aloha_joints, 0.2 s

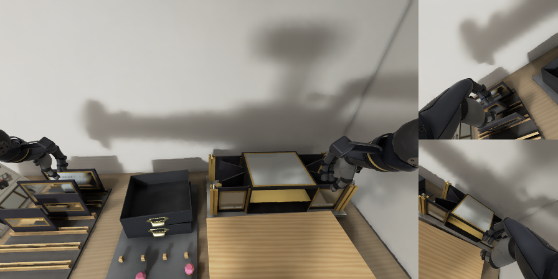R joints -37 135 37 120 82 -43 63, 520 -199 333, 0 0 -100, 99 17 0, 17, tips 15 31 124, 24 63 125, 7 63 125, -10 40 66, -21 39 59. L joints 96 98 -98 97 74 -53 25, 455 605 244, 0 0 -100, -93 -36 0, 18, tips 15 -30 125, 23 -63 125, 7 -63 126, -10 -40 66, -22 -39 60. Torso joints 758. Base. Head 13 35. Camera 136 21 686, 80 19 -57, 23 -97 0
[1.668, 1.714, -1.712, 1.692, 1.289, -0.927, 0.443, 0.19, 0.015, -0.030, 0.125, 0.023, -0.063, 0.125, 0.007, -0.063, 0.126, -0.010, -0.040, 0.066, -0.022, -0.039, 0.060, -0.645, 2.359, 0.654, 2.087, 1.433, -0.755, 1.108, 0.18, 0.015, 0.031, 0.124, 0.024, 0.063, 0.125, 0.007, 0.063, 0.125, -0.010, 0.040, 0.066, -0.021, 0.039, 0.059, 0.758, 0.000, 0.000, 0.000, 0.234, 0.612]

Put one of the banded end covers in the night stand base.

[1.621, 1.755, -1.765, 1.604, 1.434, -0.788, 0.201, 0.19, 0.015, -0.030, 0.125, 0.023, -0.063, 0.125, 0.007, -0.064, 0.126, -0.010, -0.040, 0.066, -0.021, -0.039, 0.060, -0.647, 2.360, 0.654, 2.083, 1.434, -0.754, 1.106, 0.18, 0.015, 0.031, 0.124, 0.024, 0.063, 0.125, 0.006, 0.064, 0.125, -0.010, 0.041, 0.065, -0.021, 0.039, 0.059, 0.758, 0.000, 0.000, 0.000, 0.233, 0.612]
